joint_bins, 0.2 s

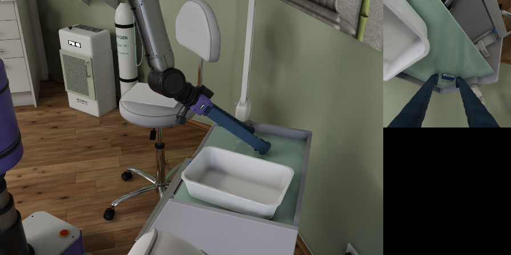R joints 72 60 105 135 39 -166, 485 -827 837, 61 -46 -64, 60 80 0, 81. Torso joints 244. Camera -655 -1233 1561, 75 43 -50, 51 -86 1

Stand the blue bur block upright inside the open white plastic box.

128 129 127 129 129 127 109 128
